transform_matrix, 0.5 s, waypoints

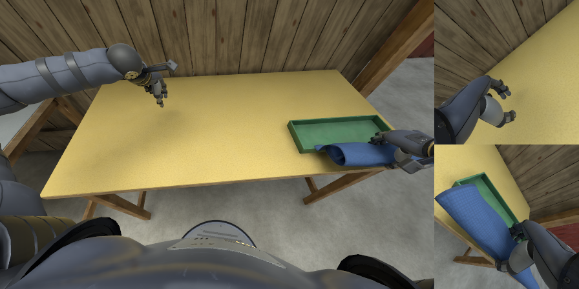R 428 -481 895, 9 -30 -95, 97 23 2, 57, tips 17 13 124, 21 85 125, 4 85 126, -13 87 122, -28 80 109. L 557 276 934, 0 0 -100, -98 -21 0, 34, tips 15 -22 125, 24 -72 125, 6 -72 125, -10 -40 66, -21 -39 59. Base. Camera 120 9 1313, 56 7 -83, 13 -99 0
right matrix: -0.213 0.973 0.094 0.428 0.926 0.231 -0.298 -0.481 -0.311 0.024 -0.950 0.895; gripper: 0.057; thumb: 0.017 0.013 0.124; index: 0.021 0.085 0.125; middle: 0.004 0.085 0.126; ring: -0.013 0.087 0.122; little: -0.028 0.080 0.109
left matrix: 0.207 -0.978 0.000 0.557 -0.978 -0.207 0.002 0.276 -0.001 -0.001 -1.000 0.934; gripper: 0.034; thumb: 0.015 -0.022 0.125; index: 0.024 -0.072 0.125; middle: 0.006 -0.072 0.125; ring: -0.010 -0.040 0.066; little: -0.021 -0.039 0.059
base: 0.000 0.000 0.000

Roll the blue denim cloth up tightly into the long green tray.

right matrix: -0.214 0.973 0.089 0.473 0.926 0.231 -0.298 -0.471 -0.310 0.019 -0.950 0.868; gripper: 0.043; thumb: 0.017 0.034 0.121; index: 0.020 0.072 0.125; middle: 0.004 0.076 0.125; ring: -0.012 0.084 0.121; little: -0.027 0.080 0.109
left matrix: 0.207 -0.978 0.000 0.558 -0.978 -0.207 0.001 0.276 -0.001 0.000 -1.000 0.934; gripper: 0.035; thumb: 0.015 -0.022 0.124; index: 0.023 -0.072 0.125; middle: 0.007 -0.072 0.125
